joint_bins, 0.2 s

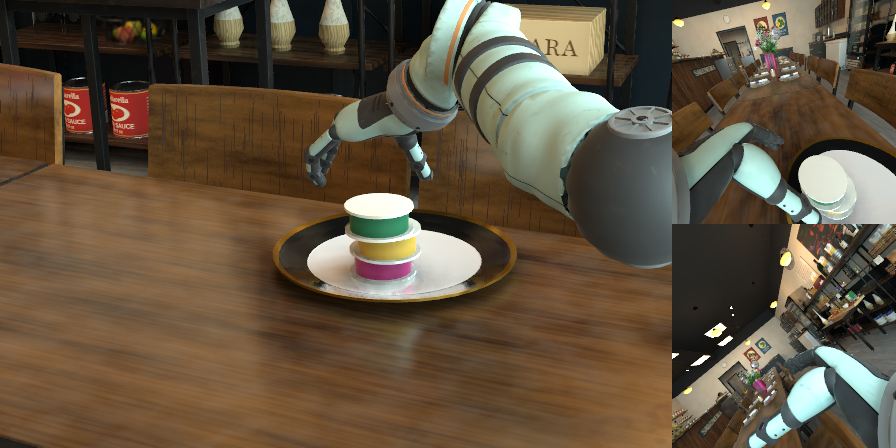R joints -57 68 65 144 137 21 30, 411 -383 1073, 73 68 8, 67 -73 11, 81, tips 13 -10 103, 18 89 104, 3 90 105. L joints 93 35 -61 77 69 -71 111, 705 -17 897, 13 -52 -85, -97 -24 0, 81, tips 13 10 103, 18 -89 104, 3 -90 105. Torso joints 132. Camera 342 936 1225, 36 -86 -35, -92 -38 -3

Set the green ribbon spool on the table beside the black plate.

128 128 128 128 128 128 128 255 128 128 128 128 128 128 128 128 128 127 124 127 124 124 130 128 255 128 128 128 128 128 128 128 128 128 128
